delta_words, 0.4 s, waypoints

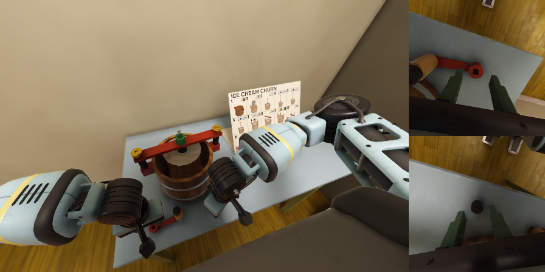R 52 502 161, 0 100 1, -67 1 -74, 39. L -169 497 103, -1 100 0, -92 -1 -39, 44. Base. Head -18 45. Camera 547, 0 71 71, 100 0 0

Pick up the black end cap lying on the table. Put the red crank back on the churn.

R left 1 down 28 away 1 tipaway 0 L right 1 down 26 away 1 ccw 1 B500500500
